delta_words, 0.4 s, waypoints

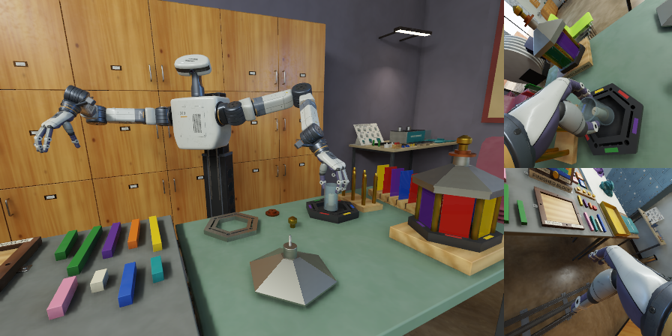R -734 86 906, 0 100 0, -36 0 -93, 96, tips 15 -12 123, 21 106 124, 4 106 125, -13 107 122, -28 104 102. L 291 270 854, 2 100 -1, -62 2 78, 45, tips 15 -14 124, 24 -74 125, 6 -74 126, -10 -43 56, -22 -41 51. Base. Camera 368, -1 21 98, 100 4 0

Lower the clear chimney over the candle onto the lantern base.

R right 0 L down 7 close 15t500488499i499506499m500506499r500500500l501500501 B500500500
